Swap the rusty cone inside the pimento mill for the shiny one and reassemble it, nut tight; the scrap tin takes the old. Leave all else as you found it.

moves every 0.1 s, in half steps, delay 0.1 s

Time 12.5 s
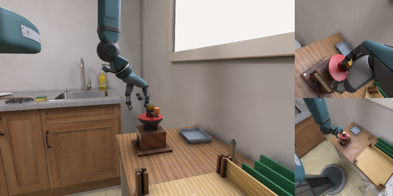C511 R490538416500600500588500547033t515513624i516579625m506543574e464398398

R494500480500504502500i500503500
R505500481500506500500i500505500
R513500478500506500500i500504500
R521500480500508500500
R526500488500506500500
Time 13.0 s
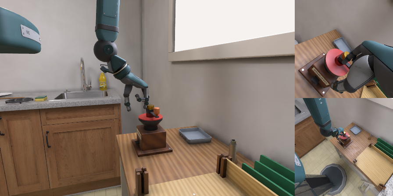C511 R490538411500600500590500544033t515513624i515579625m506543574e466398395

R530500495500504500500
R531500501i499503500
R529500507i499506500
R525500514i500508501
R516500518500498500500i500508501
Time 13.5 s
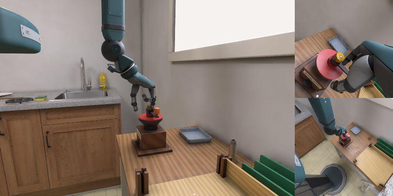C511 R496538410500600500591500540031t515513624i515576625m506543574e467398393

R505500522500496500500
R494500523500494500500i501503500
R485500521500492500500i501500500
R477500517500492500500i501497500
R470500513500494500500i502494500
